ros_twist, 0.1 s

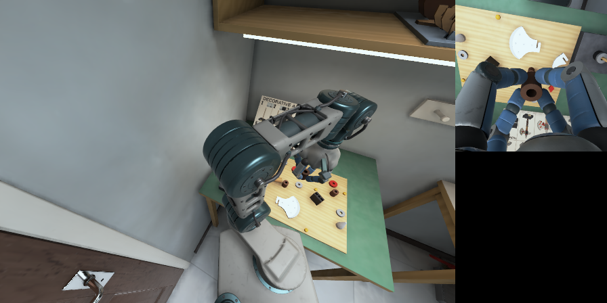R 304 -112 308, -1 -1 -100, 90 45 -1, 24, tips 0 -20 157, 21 0 157, 0 22 157, -22 0 157. Base. Camera 17 163 772, 64 0 -77, 0 -100 0

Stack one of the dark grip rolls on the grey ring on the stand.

twist: {linear: {x: 0.120, y: 0.184, z: 0.157}, angular: {x: -0.06, y: -0.01, z: 0.70}}
gripper: {position: 0.009}
thumb: {thumb_x: 0.000, thumb_y: 0.000, thumb_z: 0.000}
index: {index_x: 0.000, index_y: 0.000, index_z: 0.000}
middle: {middle_x: 0.000, middle_y: 0.000, middle_z: 0.000}
ring: {ring_x: 0.000, ring_y: 0.000, ring_z: 0.000}
cmd_vel: {linear: {x: 0.000, y: 0.000}, angular: {z: 0.00}}
